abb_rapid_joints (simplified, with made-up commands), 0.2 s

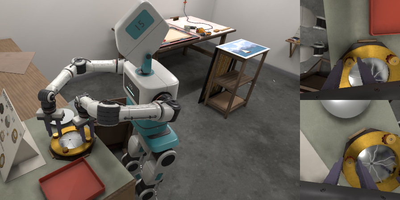R joints 93 20 -99 71 -84 83 165, 554 -112 81, 0 1 -100, -90 43 1, 42. L joints 106 7 -112 98 104 -69 -166, 394 -15 80, 0 0 -100, 94 33 0, 43. Torso joints 381. Base. Camera 533 903 969, -41 -72 -56, -89 45 7
T_ROB_R: MoveAbsJ [92.6,20.0,-99.4,70.5,-84.4,82.6,165.4], v10, fine, tool0;
T_ROB_R: g_MoveTo 42.0;
T_ROB_L: MoveAbsJ [106.2,7.3,-112.2,98.1,104.1,-68.8,-165.7], v10, fine, tool0;
T_ROB_L: g_MoveTo 42.6;
Set_torso [380.9];
Set_base [0.0,0.0,0.0];

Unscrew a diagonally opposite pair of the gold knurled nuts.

T_ROB_R: MoveAbsJ [92.5,20.0,-99.5,70.5,-84.5,82.5,165.9], v10, fine, tool0;
T_ROB_R: g_MoveTo 2.0;
T_ROB_L: MoveAbsJ [106.0,7.3,-112.3,98.1,103.9,-68.7,-166.2], v10, fine, tool0;
T_ROB_L: g_MoveTo 2.6;
Set_base [-0.1,0.0,0.0];
